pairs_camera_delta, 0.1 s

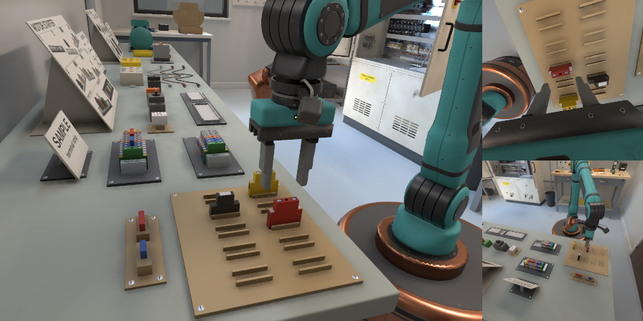R 66 28 509, -5 90 42, -96 7 -28, 50. Camera 312, 5 -91 -42

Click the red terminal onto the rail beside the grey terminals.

position x=+3 y=+11 z=-5 rotation rx=-0.4 ry=+0.0 rz=-0.3
